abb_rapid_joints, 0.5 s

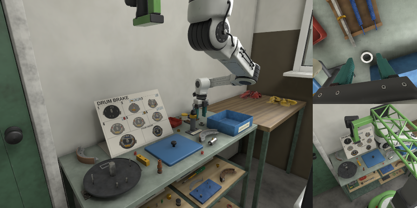R joints 95 63 -99 74 -114 75 -7, 650 -390 866, 1 0 -100, -16 -99 0, 57. Torso joints 560. Base. Camera -78 554 1313, 76 -59 -29, -62 -78 -3
MoveAbsJ [95.3,63.2,-98.5,73.8,-114.0,74.6,-7.1], vmax, fine, tool0;
g_MoveTo 57.0;
Set_torso [559.8];
Set_base [0.0,0.0,0.0];

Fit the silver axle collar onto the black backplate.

MoveAbsJ [95.4,62.8,-98.7,73.5,-114.3,74.0,-7.2], vmax, fine, tool0;
